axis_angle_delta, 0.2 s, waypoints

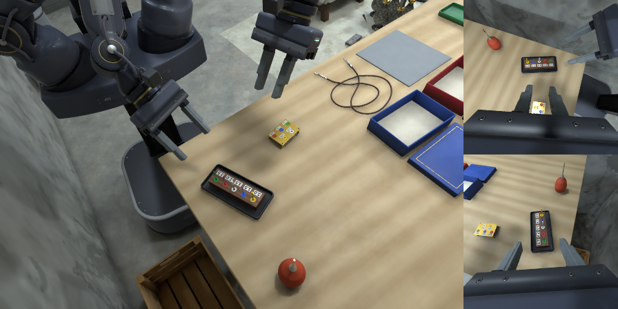R 472 68 131, 61 35 -71, 50 -87 1, 70. L 499 236 219, 20 -49 -85, -92 -38 0, 30. Camera 877 25 625, -55 17 -82, 43 89 -11

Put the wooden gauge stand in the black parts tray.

done
